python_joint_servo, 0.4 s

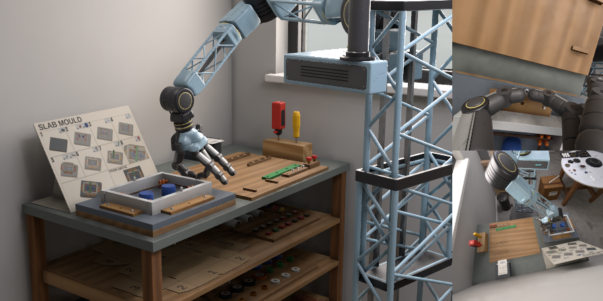R joints 10 84 50 105 -92 65 -110, 571 228 925, -1 -27 -96, -92 -38 12, 3, tips 0 -16 158, 30 116 164, 0 10 160, -30 115 164. Torso joints 823. Base. Camera -1216 1608 1543, 75 -63 -23, -64 -76 -1
arm.servo_j([0.168, 1.460, 0.875, 1.829, -1.607, 1.140, -1.923])
arm.gripper.move(0.003)
arm.move_thumb(0.000, -0.016, 0.158)
arm.move_index(0.030, 0.116, 0.164)
arm.move_middle(0.000, 0.010, 0.160)
arm.move_ring(-0.030, 0.115, 0.164)
torso.move(0.823)
base.move(0.000, 0.000, 0.000)

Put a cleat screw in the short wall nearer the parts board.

arm.servo_j([0.197, 1.470, 0.891, 1.828, -1.593, 1.103, -1.962])
arm.gripper.move(0.001)
arm.move_thumb(0.000, -0.015, 0.157)
arm.move_middle(0.000, 0.008, 0.159)
